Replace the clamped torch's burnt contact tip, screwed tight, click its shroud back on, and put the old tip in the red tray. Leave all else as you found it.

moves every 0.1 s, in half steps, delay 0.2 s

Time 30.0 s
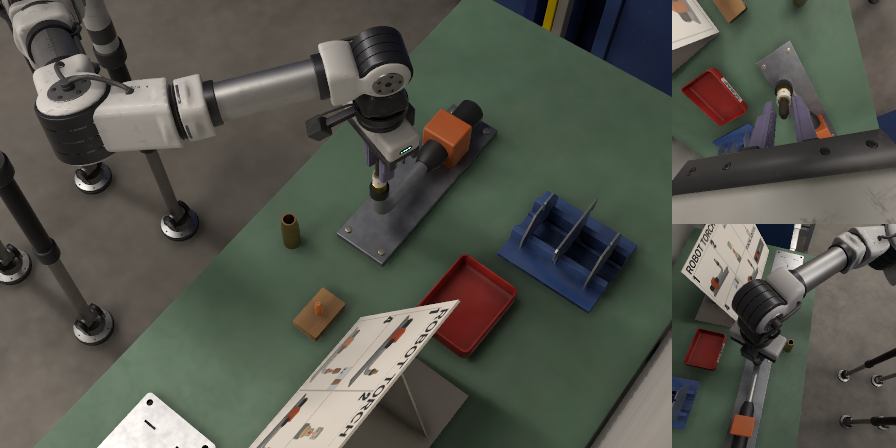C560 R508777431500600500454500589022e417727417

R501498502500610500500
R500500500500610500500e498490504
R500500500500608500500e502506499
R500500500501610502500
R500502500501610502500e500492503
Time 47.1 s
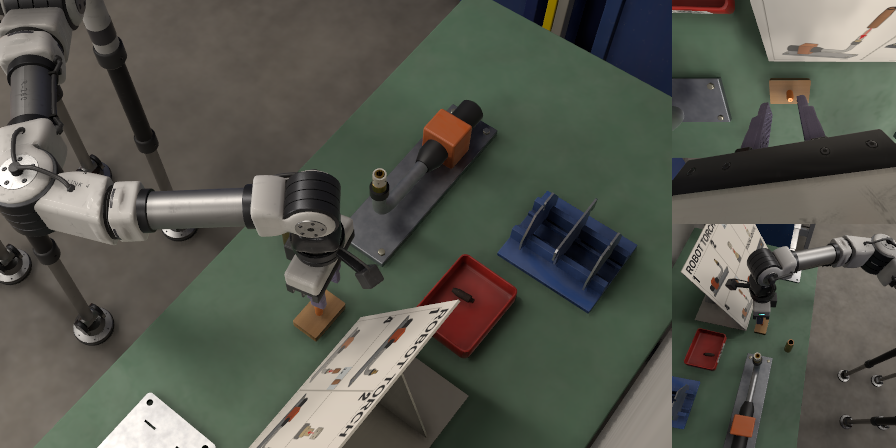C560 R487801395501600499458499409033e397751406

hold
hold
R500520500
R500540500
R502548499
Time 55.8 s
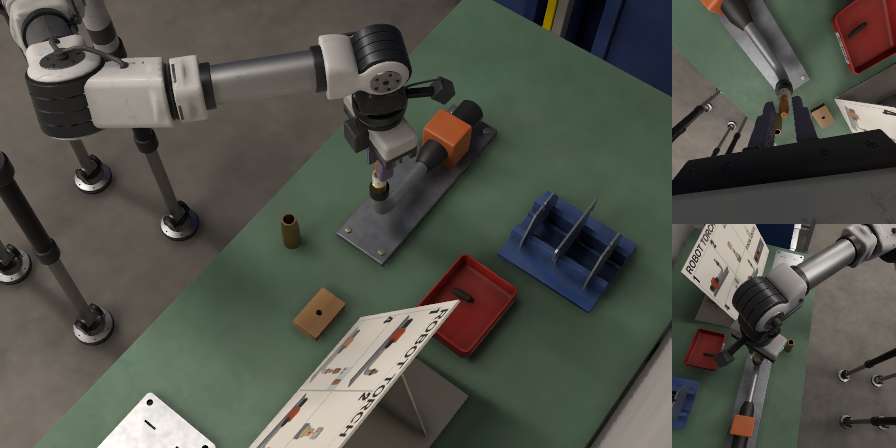C560 R508776431500600500549500413022e416719420

R500500500500400500500
R500500500500392500500
R500502500500390500500
R500500500499390498500
R500500500499390498500
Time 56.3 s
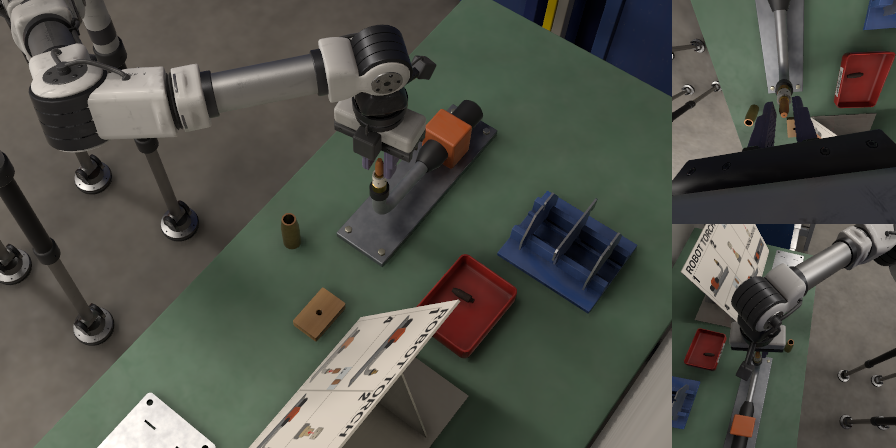C560 R508776431500600500592500460022e417724418

R500500500500390500500
R501502502500390500500
R500502500499390498500
R500500500499390498500
R500500500500390500500
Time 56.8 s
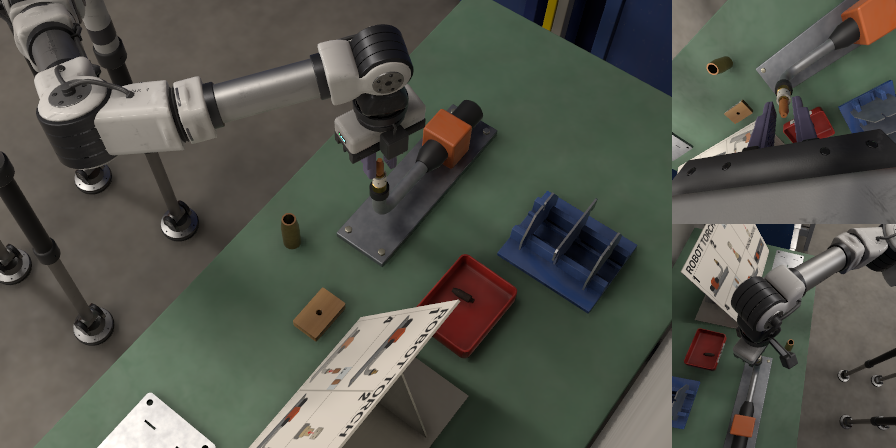C560 R508776431500600500581500559022e418729417

R500500500500390500500
R500500500499390498500
R500500500499390498500
R500502500500390500500
R500502500500390500500
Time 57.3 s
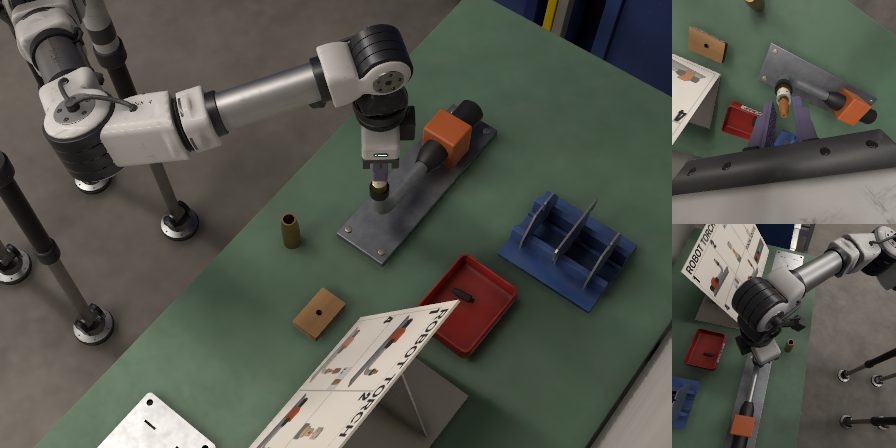C560 R508776431500600500490500599022e418734415

R500500500500390500500e500502500
R499500498500390500500e498494501
R500500500499390498500
R500500500499390498500
R500500500500390500500
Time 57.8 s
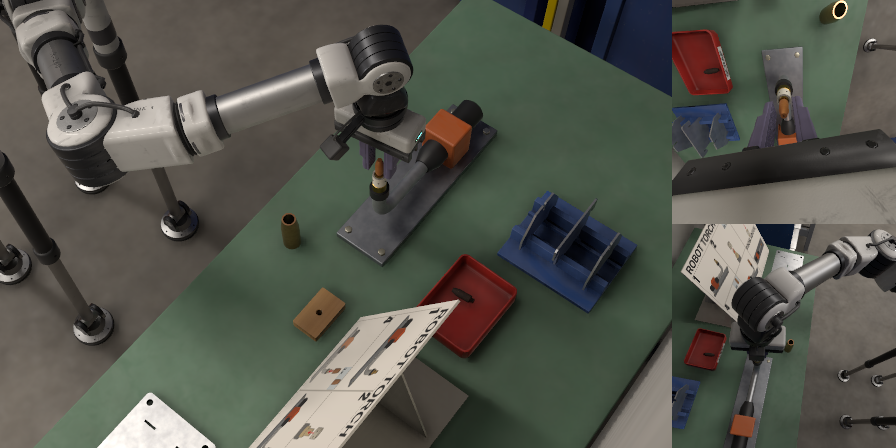C560 R507776431500600500409500541022e419736415

R500502500500390500500e500486503
R500502500500390500500
R499500498499390498500
R500500500500390500500
R500500500500390500500
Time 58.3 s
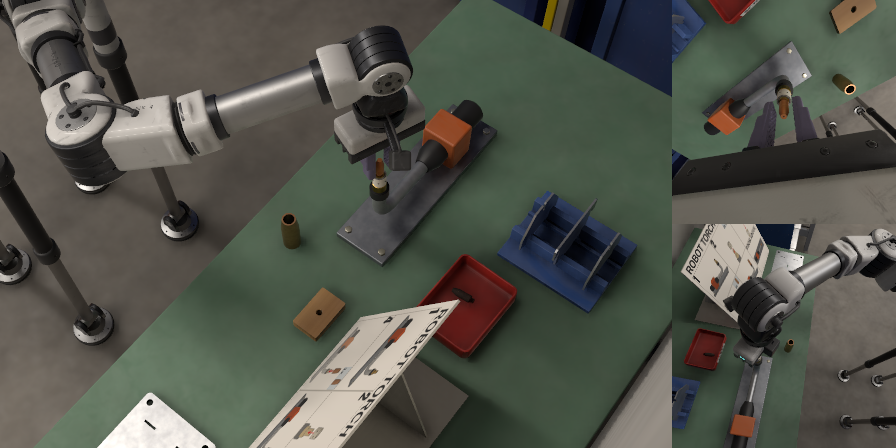C560 R507776431500600500418500443022e419736415

R500500500499390498500
R500500500499414498500
R500500500500458500500
hold
hold
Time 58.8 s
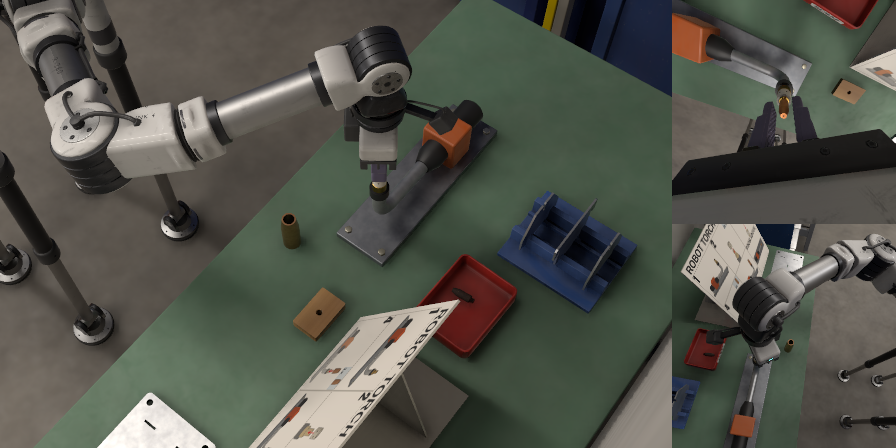C560 R507776431500600500501500400022e419739415

R500500500498500501478
hold
hold
hold
hold
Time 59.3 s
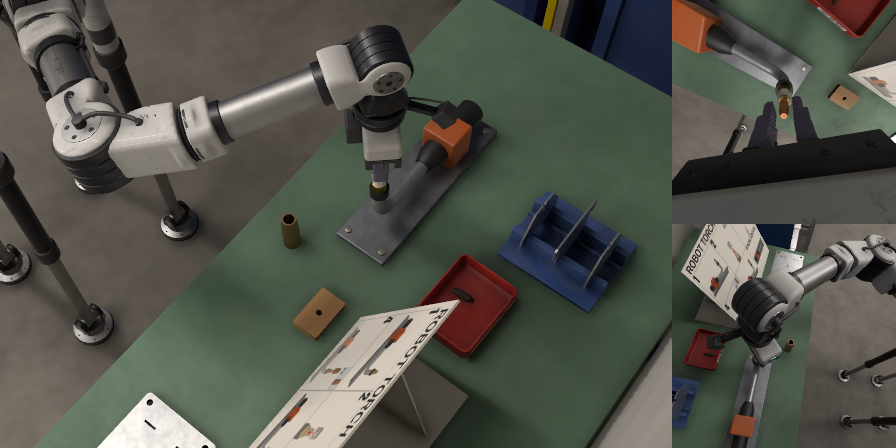C560 R507776431500600500506500400020e420739415

hold
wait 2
R500500500500548500500
R498500501500594500500
R498502501500608500500
R498502501500608500500
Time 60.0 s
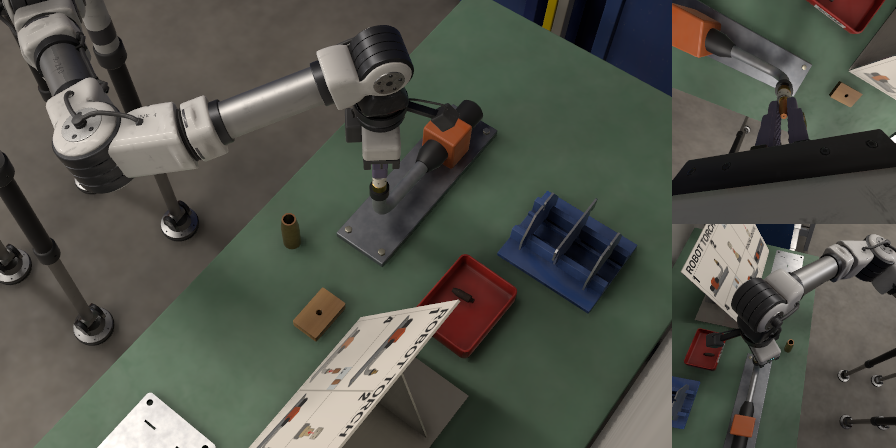C560 R507776431500600500492500400010e420739415

R498502501502610499500
R498502501503610500500
R498502501501610502500
R498502501501610502500
R498502501501610502500
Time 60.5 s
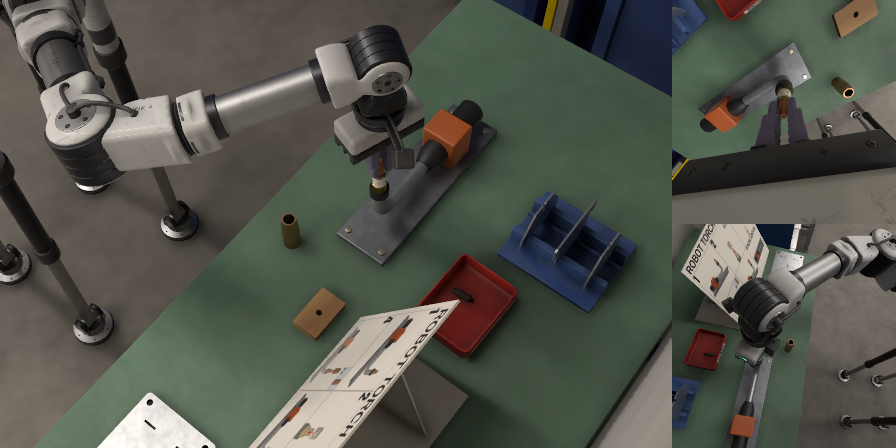C560 R507776431500600500410500456010e419735415

R498502501501610502500
R498502501500610500500
R498502501500610500500
R498502501503610500500
R498502501503610500500
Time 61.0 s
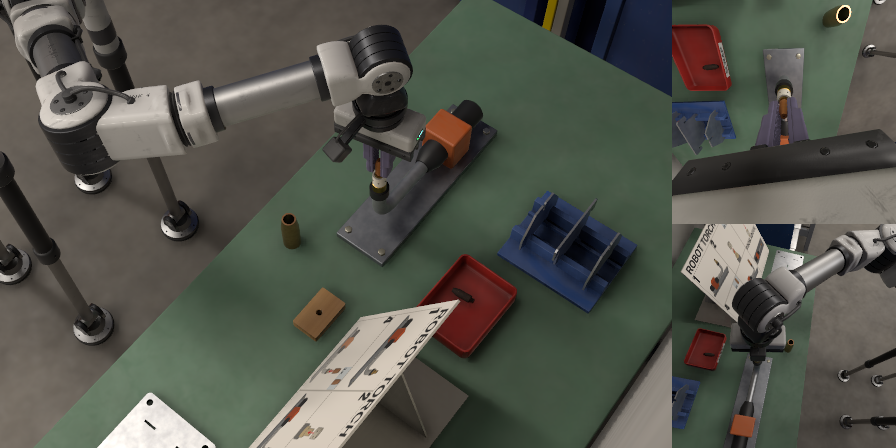C560 R508776431500600499416501555010e418730416

R498502501501612502500
R498502501501610502500
R498502501501610502500e498496501
R498502501501610502500
R498502501501610502500e500498500
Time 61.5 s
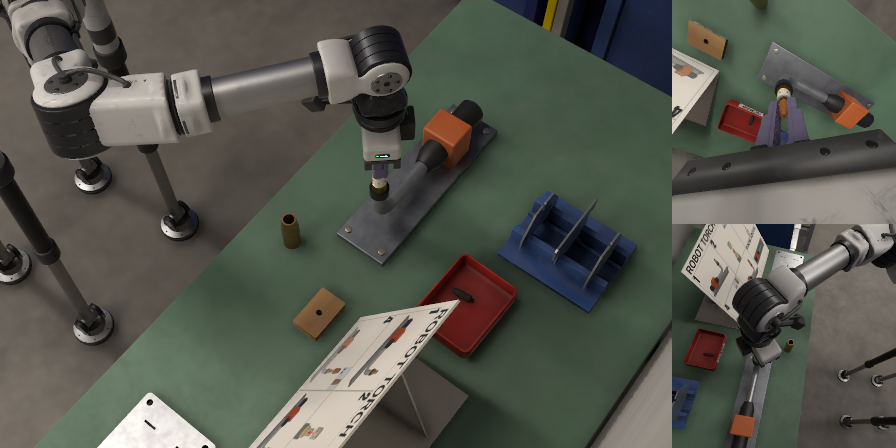C560 R508776431501600500505500600010e417725418

R498502501501610502500e502512496
R498502501501610502500
R498502501501610502500e500496503
R498502501503610500500e500506497
R498502501503610500500
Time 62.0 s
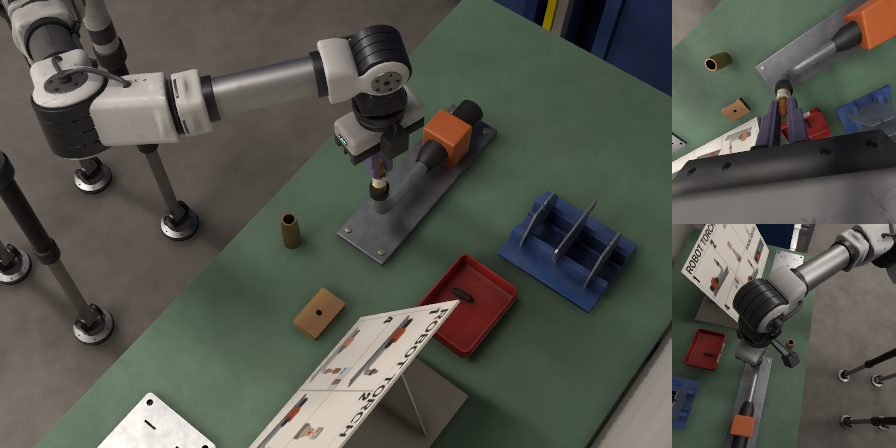C560 R508776431500600499589500546010e417725418

R498502501503610500500e500498500
R498502501501610502500e502512496
R498502501501610502500
R498502501503604500514
R498502501503564500512
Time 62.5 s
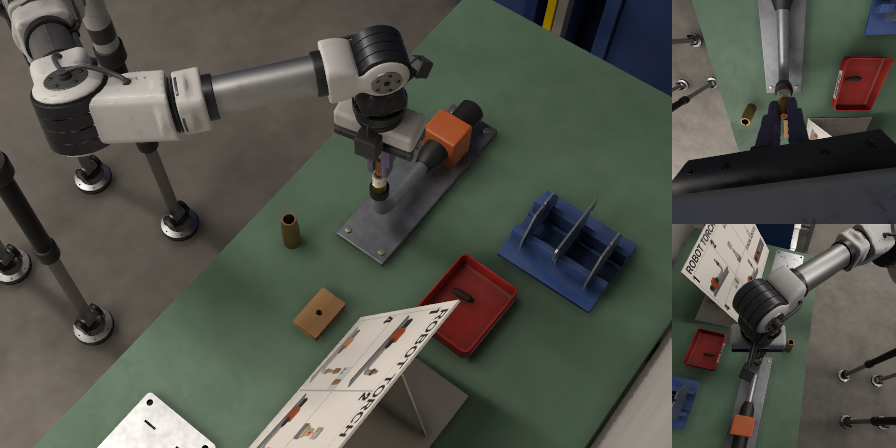C560 R508776431500600499585500447010e417725418

R498502501501522502500
hold
hold
hold
hold
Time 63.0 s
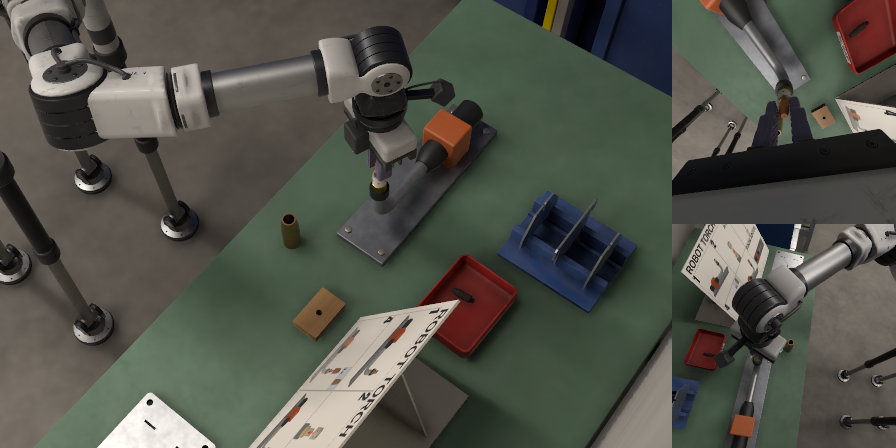C560 R507777431500600500549500413022e417723419

hold
R502500499500454500500
R502500499499408498500
R502500499499390498500
R500500500500390500500
R501500502500390500500
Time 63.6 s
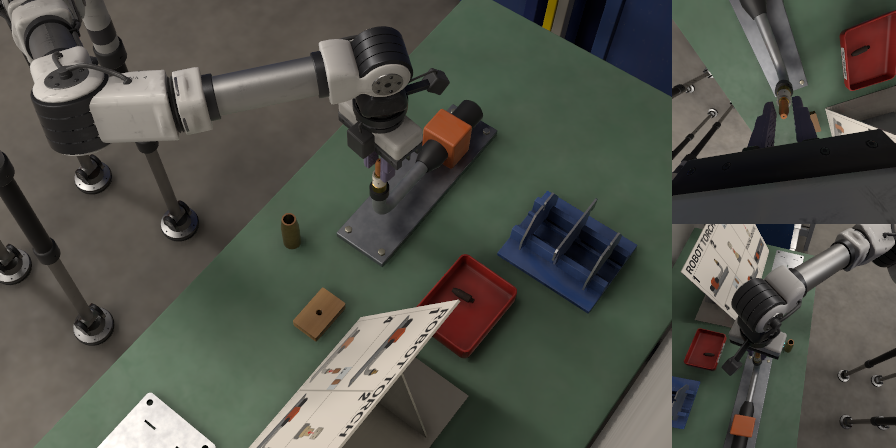C560 R508777431500600500575500434022e417725418

R500500500500390500500
R500500500499390498500e504526492
R500500500499390498500
R500500500500390500500
R500500500500390500500
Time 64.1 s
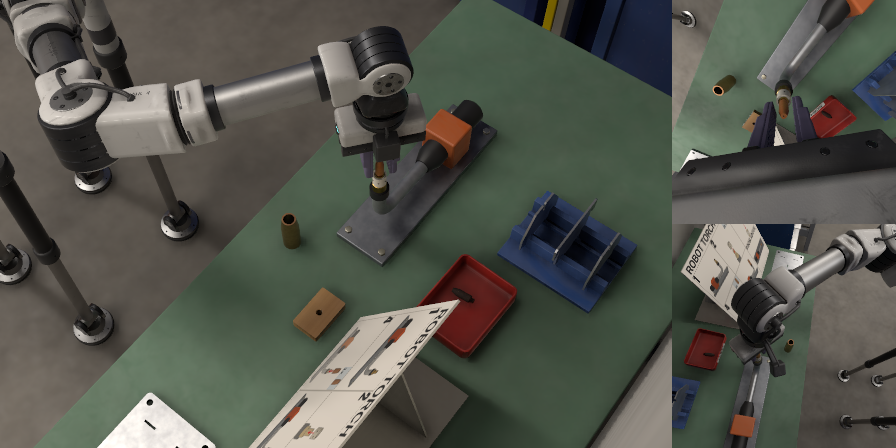C560 R508777431500600500595500531022e418731416

R500500500500390500500
R500500500499390498500
R500500500499390498500
R500500500500390500500
R500500500500390500500
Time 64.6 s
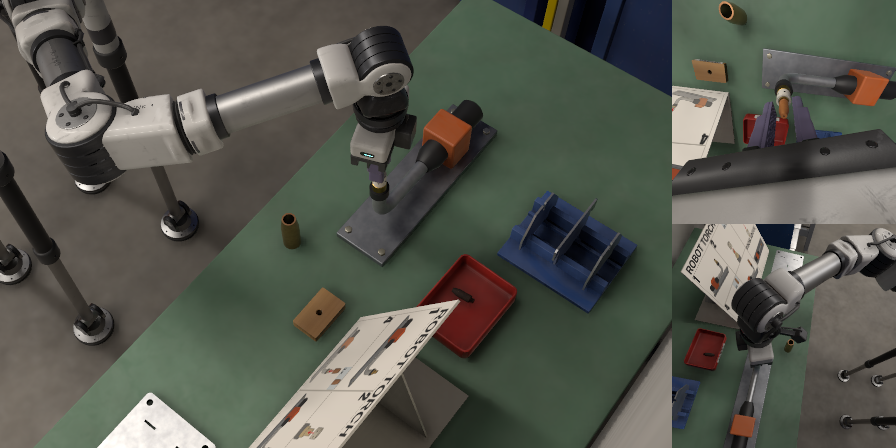C560 R508776431500600500521500598022e419735415

R500500500500390500500e496494501
R500500500500390500500
R499498498499390498500
R500500500499390498500
R500502500500390500500e498494501
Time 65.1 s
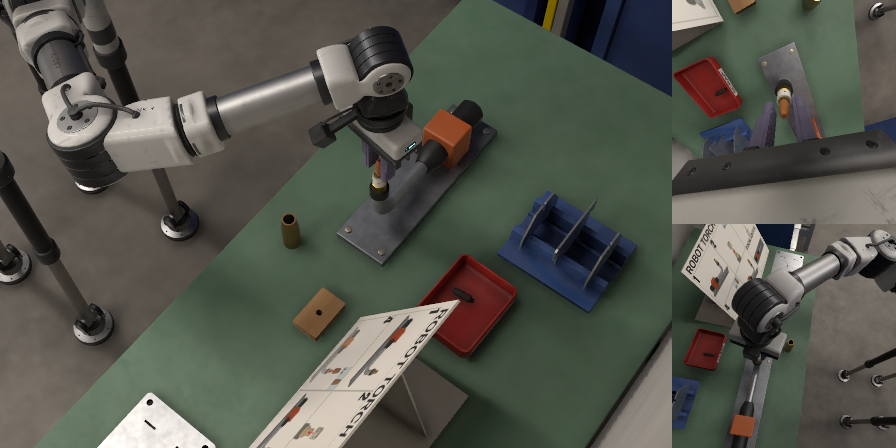C560 R508776431500600500426500567022e419736415

R500502500500390500500e497484502
R499498498500390500500
R500498500500390500500
R501502502500390500500
R500502500499390498500e498490501
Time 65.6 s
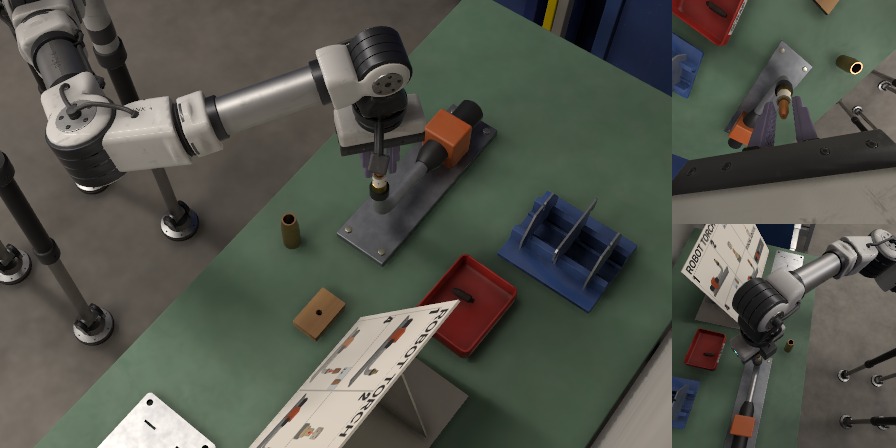C560 R507776431500600500404500470022e419736415

R500500500499390498500
R499498498499390498500
R500500500500396500500
R500500500500436500500
R500500500500478500500
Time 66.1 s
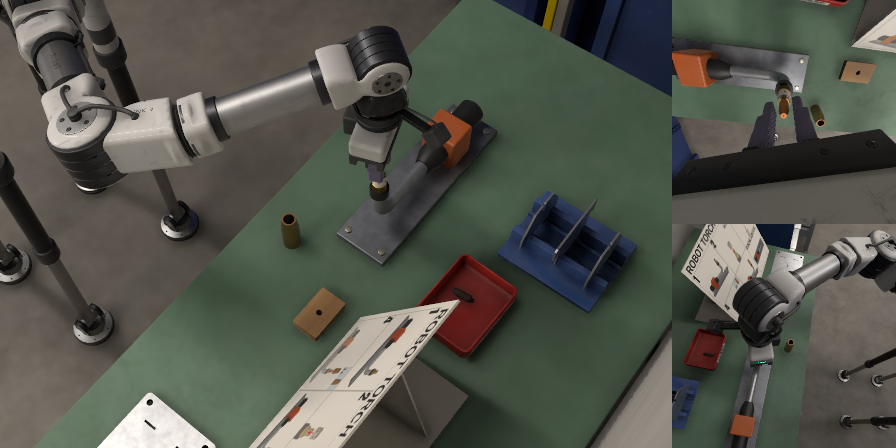C560 R507776431500600500477500403022e419737415

R500500500
R500500500500500500478
hold
hold
hold
hold
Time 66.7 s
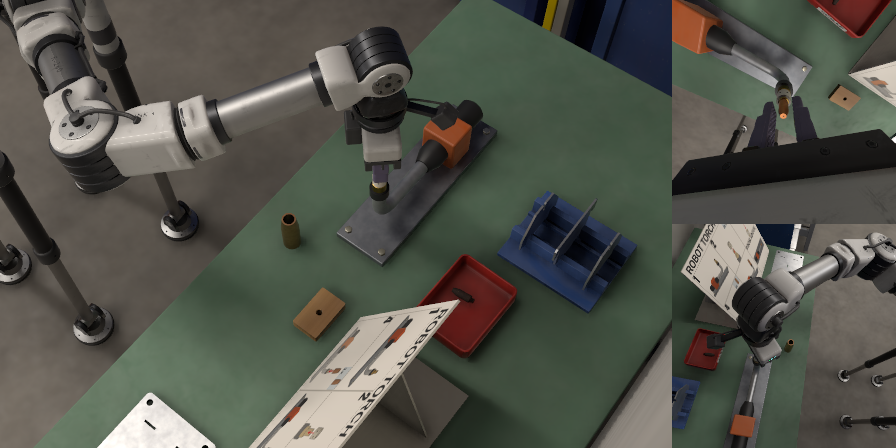C560 R507776431500600500506500400022e419738415

hold
hold
hold
R500500500500546500500
R500502500501592502500
R500502500501610502500e495478504
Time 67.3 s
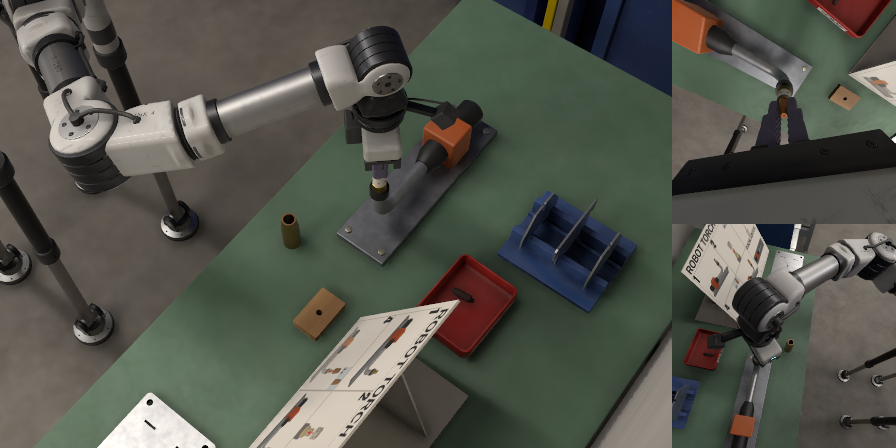C560 R507776431500600500502500400010e419738415

R500502500501610502500
R500502500501610502500
R500502500501610502500
R500502500503610500500
R500502500502610499500
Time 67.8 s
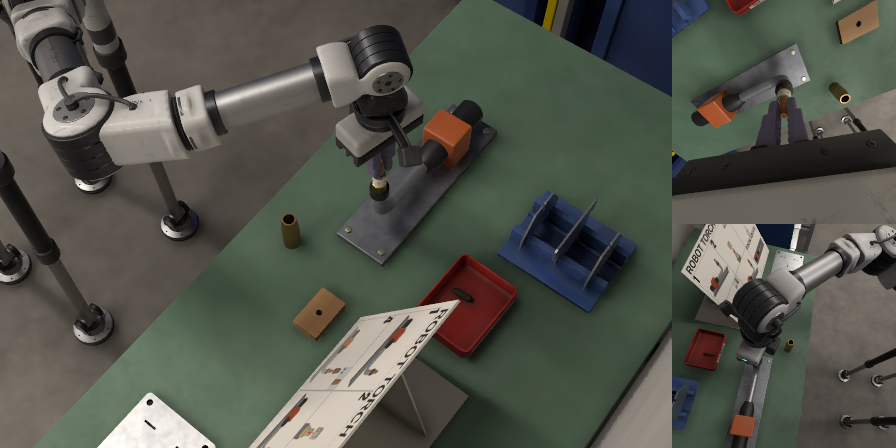C560 R507776431500600500415500447010e418733416

R500502500500610500500
R500502500501610502500
R500502500502610499500
R500502500500610500500
R500502500501610502500
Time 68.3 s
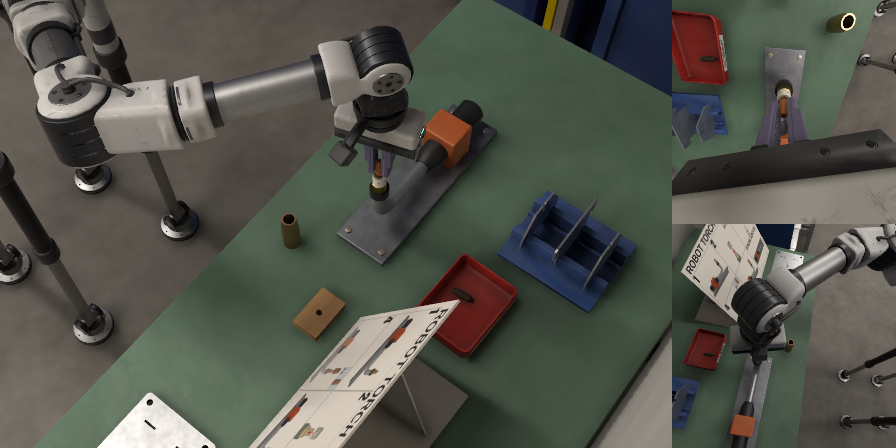C560 R508776431500600500411500546010e418728417

R500502500500610500500e497498500
R500502500501610502500
R500502500501610502500e500492503
R500502500501610502500e502506499
R500502500501610502500e502508499
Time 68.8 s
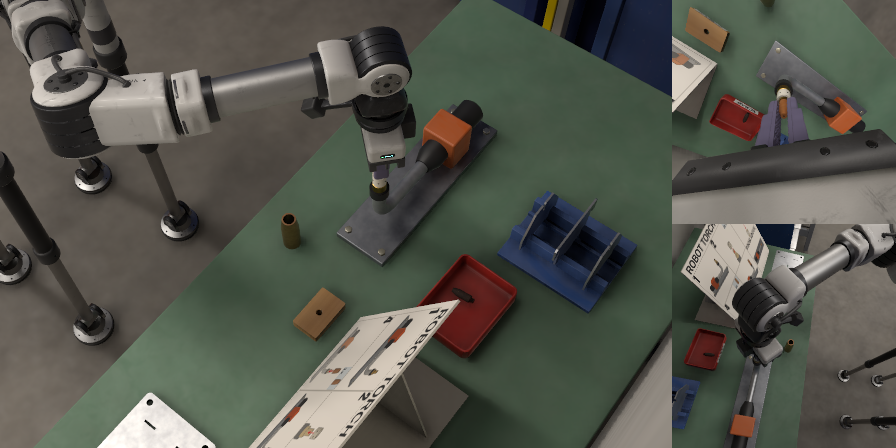C560 R508776431500600500495500600010e417725418

R500502500501610502500
R500502500501610502500e502504499
R500502500501610502500
R500502500501610502500e500494503
R500502500501610502500e500508497
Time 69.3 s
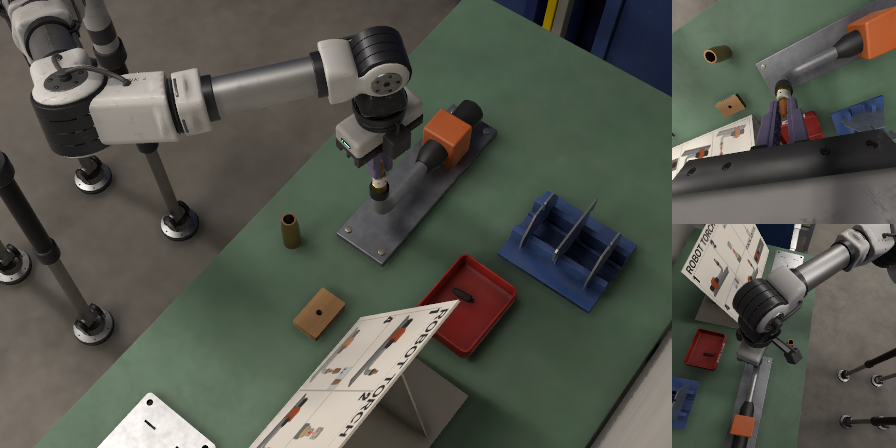C560 R508777431500600500583500555010e417725418

R500502500501610502500
R500502500501610502500e500498500
R500502500500612500500e502510496
R500502500500612500500
R500502500501602502515
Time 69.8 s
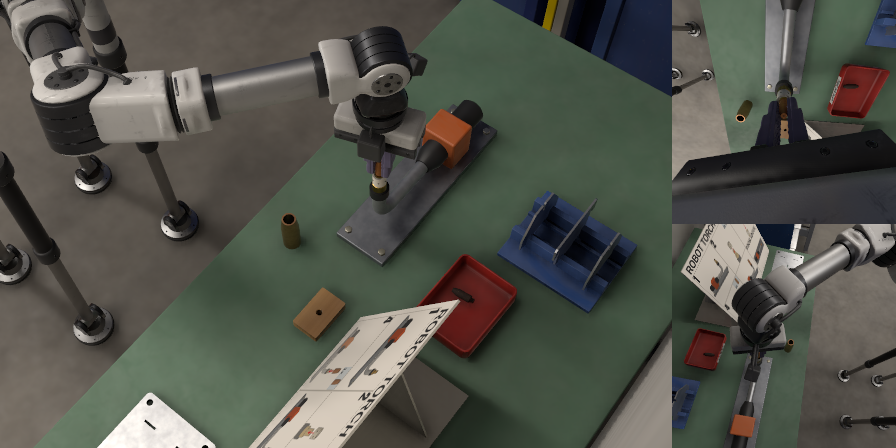C560 R508777431500600500590500456010e417724418

R500502500501564502512
hold
hold
hold
hold
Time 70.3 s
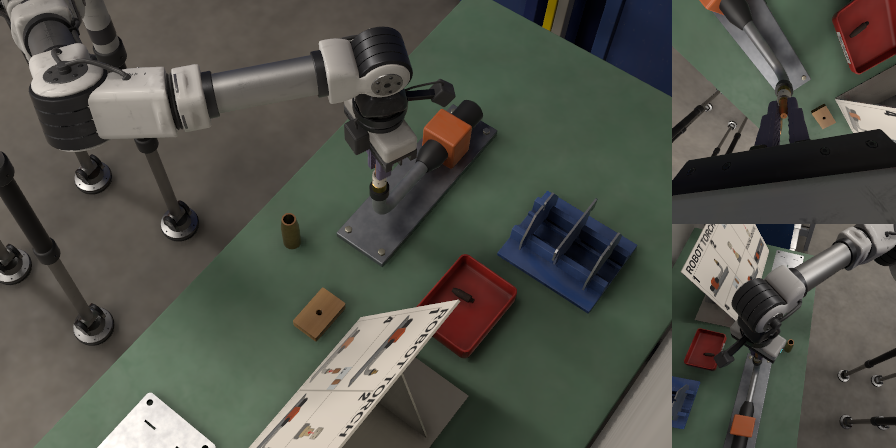C560 R507777431500600500549500413019e417723419

hold
hold
R501500502499454498500
R501500502499408498500
R500500500500392500500e503530490
R499500498500390500500
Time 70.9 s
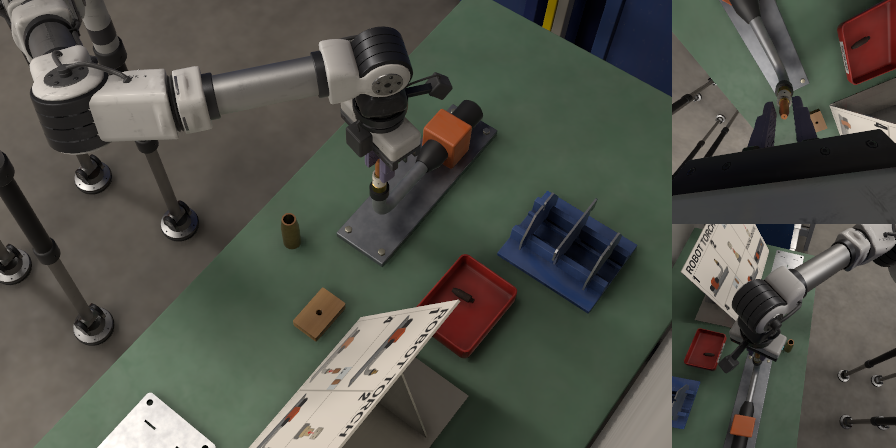C560 R508777431500600500568500427022e417724418

R500500500500390500500
R500498500499390498500
R500500500500390500500
R500500500500390500500
R501502502499390498500
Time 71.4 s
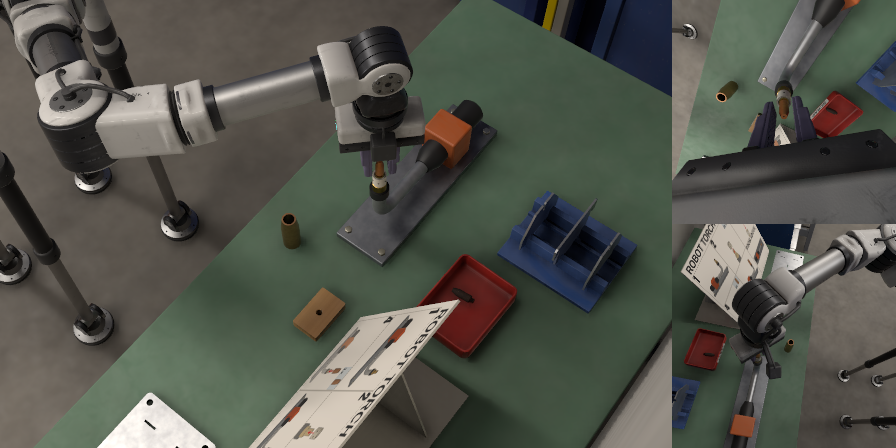C560 R507777431500600500598500521022e418730416

R500500500499390498500
R500500500500390500500
R500500500500390500500
R500500500499390498500
R500500500499390498500
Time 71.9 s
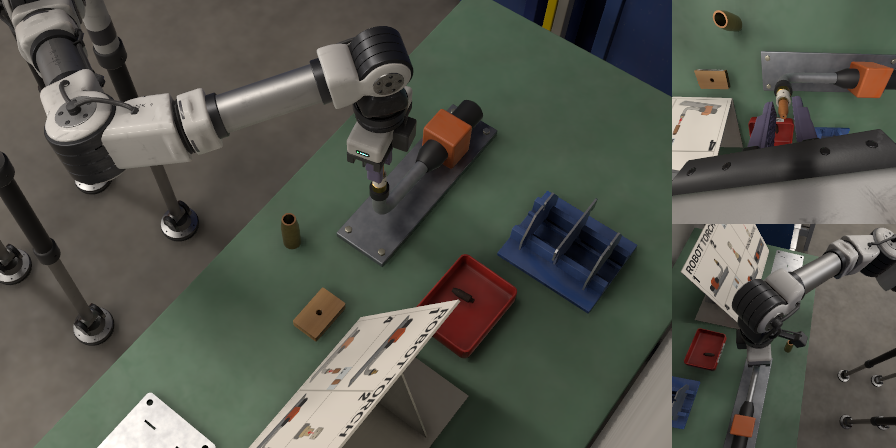C560 R508777431500600500531500595022e419735415

R500500500500390500500e500500500
R500500500500390500500e498492501
R500500500500390500500
R500500500500390500500
R500500500500390500500
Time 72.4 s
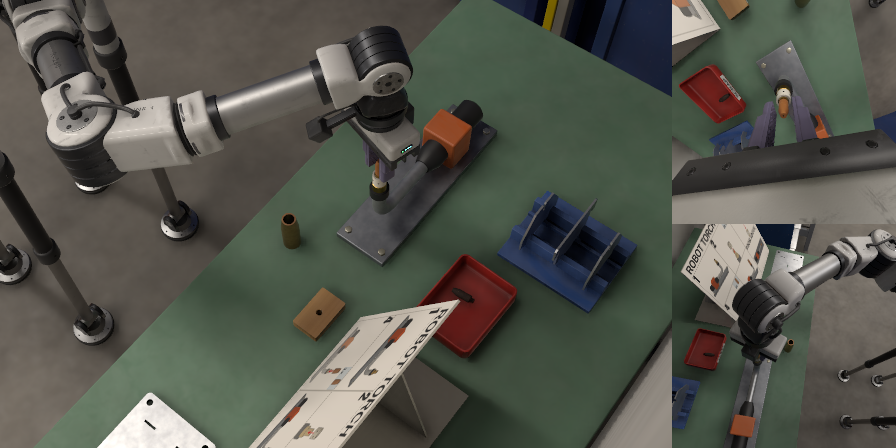C560 R507777431500600500434500575022e419736415

R500500500499390498500e497496500
R500500500499390498500e496486501
R499500498500390500500
R500500500500390500500
R500500500500390500500
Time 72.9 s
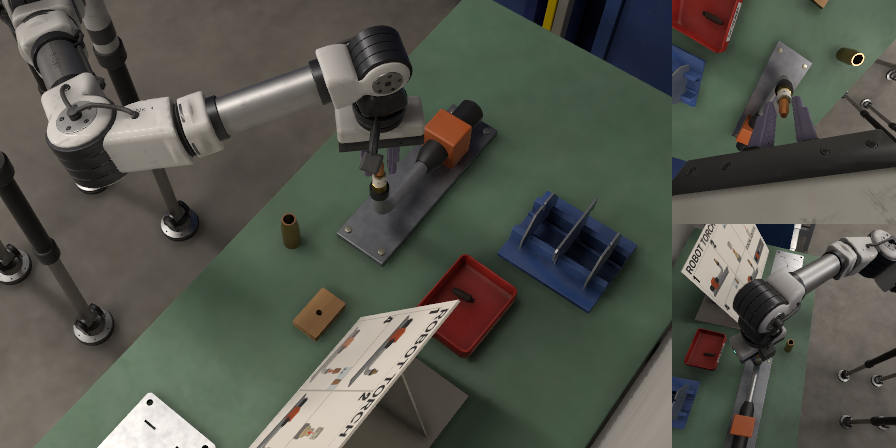C560 R507777431500600500402500481022e419736415

R498500501500388500500e497488502
R500500500500390500500
R499498498499390498500
R500500500499398498500
R500502500500436500500
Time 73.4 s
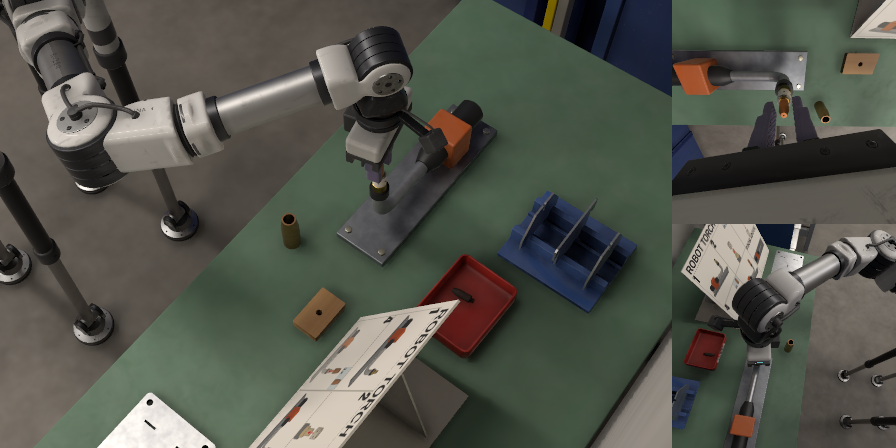C560 R507777431500600500467500406022e419736415

hold
R500500500500496500500
R500500500500500500478
hold
hold
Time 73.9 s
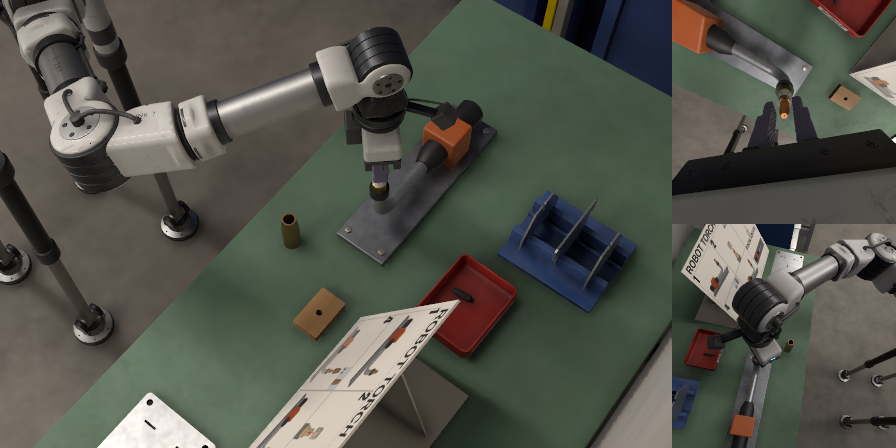C560 R507777431500600500506500400022e419738415

R500500500
hold
hold
hold
hold
R498500501500546500500
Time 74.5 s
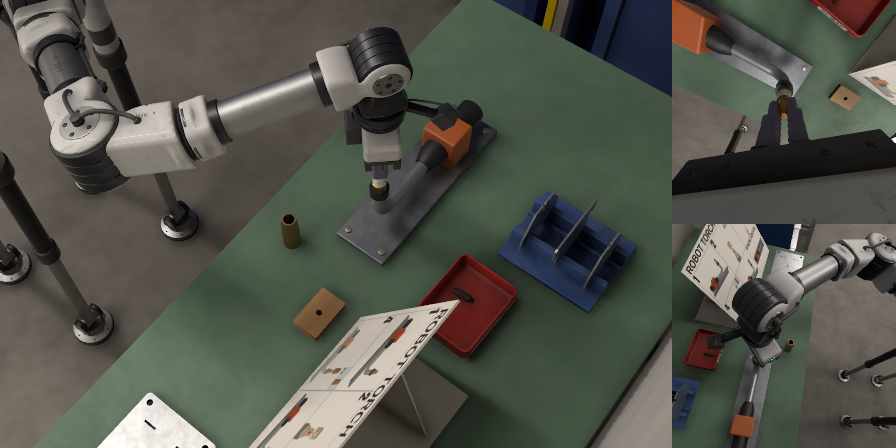C560 R507777431500600500506500400010e419738415

R498500501500592500500
R498500501501608502500
R498500501501610502500
R498500501501612502500e495478504
R498500501503610500500
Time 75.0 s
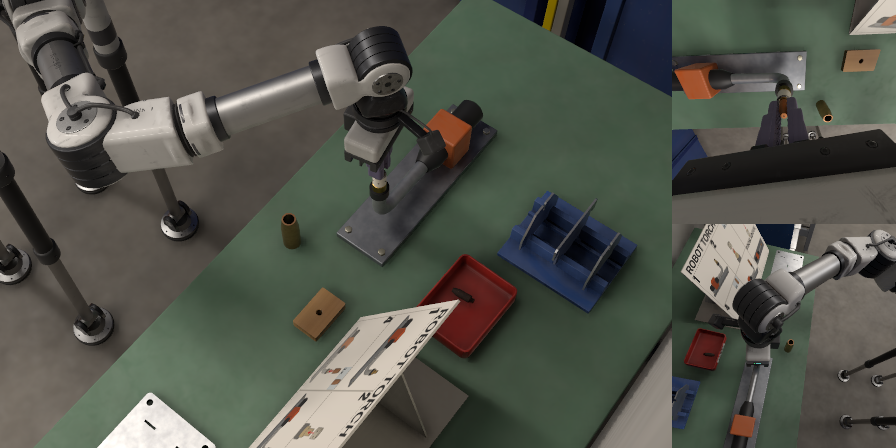C560 R507777431500600500444500417010e419736415

R498500501503610500500
R498500501501610502500
R498500501501610502500
R498500501503610500500
R498500501502612499500
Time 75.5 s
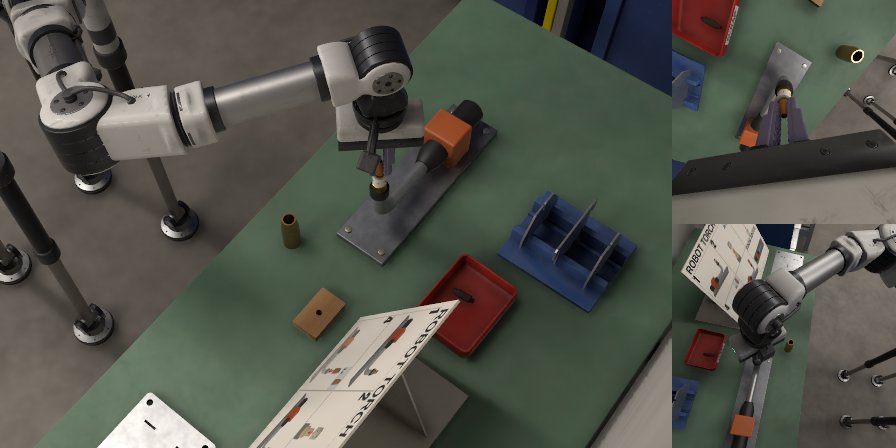C560 R508777431500600499400500506010e418731416

R498500501500612500500
R498502501501610502500
R498500501501610502500e497490502
R498500501501610502500e500500500
R498500501501610502500
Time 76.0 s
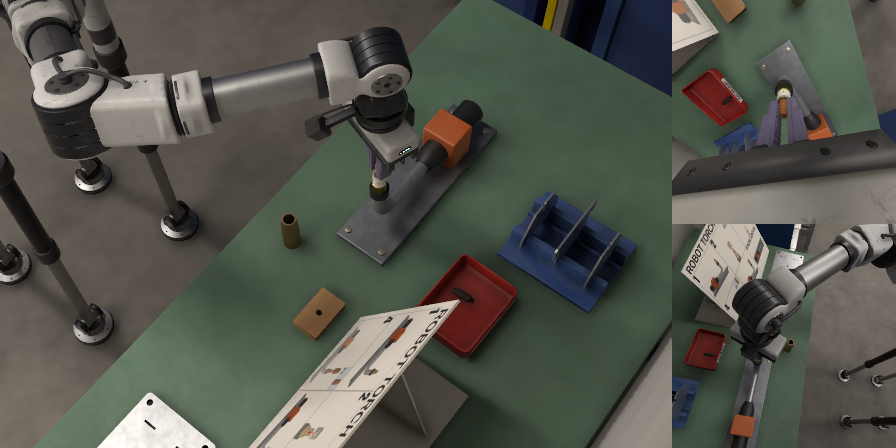C560 R508777431500600500455500589010e417725418

R498500501501610502500e502506499
R498500501501610502500
R498500501501610502500e498496501
R498500501501610502500e500508497
R498500501503610500500
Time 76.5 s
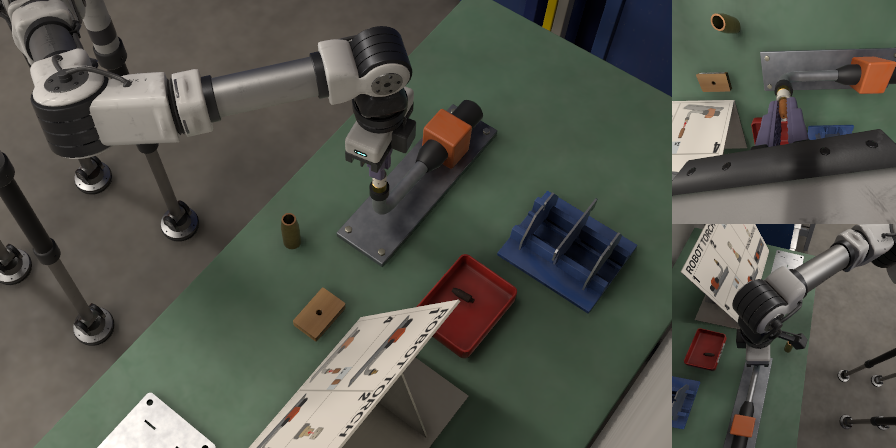C560 R508777431500600499554500584010e417725418

R498500501503610500500e500492503
R498500501501610502500e500508497
R498500501503610500500
R500500503503610500500e498496501
R500500503501610502500e502506499
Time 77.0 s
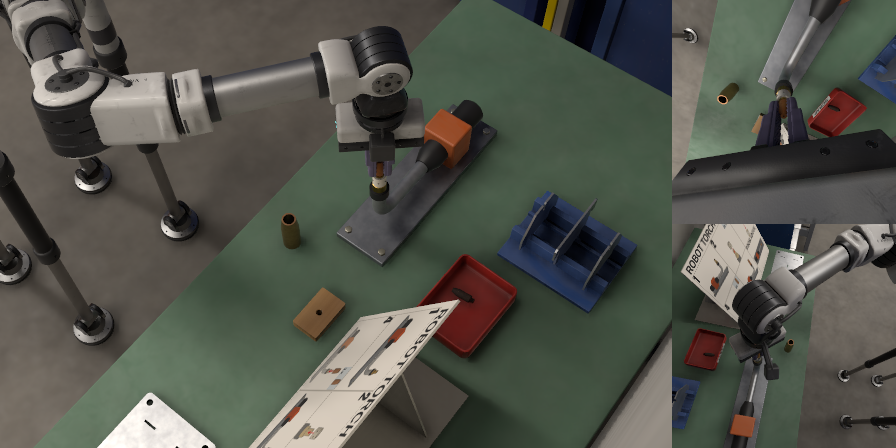C560 R508777431500600499600500496010e417725418

R500500503501610502500
R500502503500602500514e497492502
R500502503500564500512
R498500501503524500500
hold
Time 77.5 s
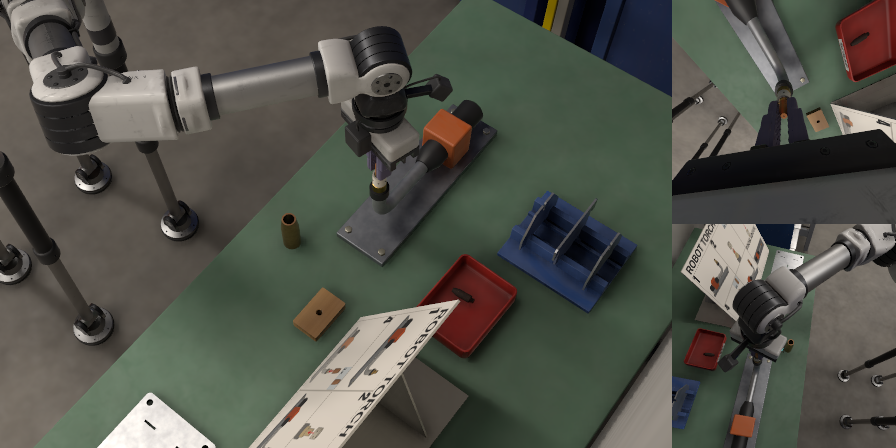C560 R507777431500600499553499415010e417724418

R500500500
hold
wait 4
R502500499500454500500
R502500499499406498500
R500500500499390498500
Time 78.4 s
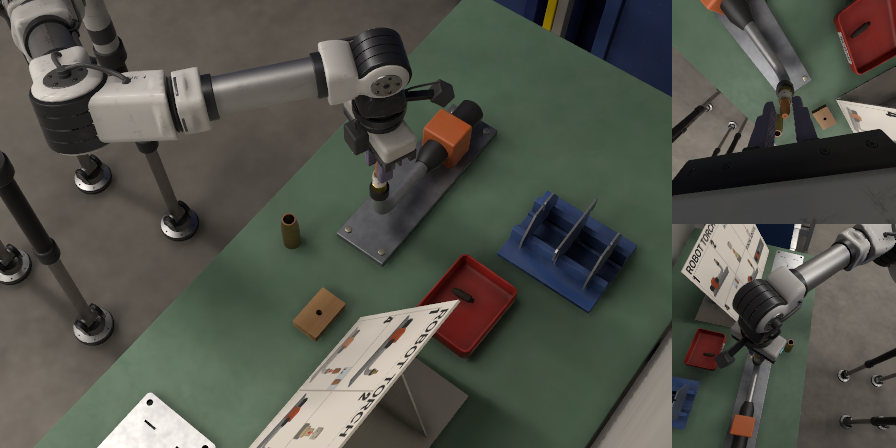C560 R507777432500600500549500413022e417724418

R499500498499390498500
R500500497500390500500
R502500499498390501500
R501500502499390498500
R498500501499390498500
